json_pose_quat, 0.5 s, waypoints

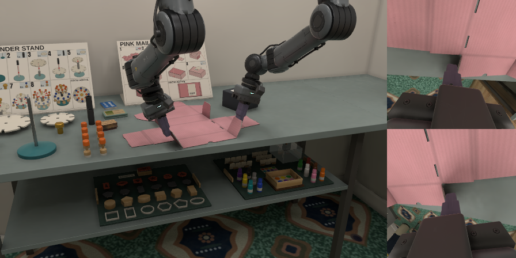R 245 -146 50, 1 30 -95, -3 -95 -30, 0. L 253 140 49, -1 -30 -95, -2 -95 30, 0. Base. Camera -798 576 522, 82 -42 -38, -45 -89 1
{"right": {"position": [0.245, -0.146, 0.050], "rotation": [0.154, -0.988, 0.014, -0.001], "gripper": 0.000}, "left": {"position": [0.253, 0.140, 0.049], "rotation": [0.153, 0.988, -0.012, -0.002], "gripper": 0.000}, "base": [0.000, 0.000, 0.000]}

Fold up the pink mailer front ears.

{"right": {"position": [0.247, -0.085, 0.043], "rotation": [0.175, -0.984, 0.014, -0.003]}, "left": {"position": [0.251, 0.080, 0.042], "rotation": [0.175, 0.985, -0.012, -0.004]}}
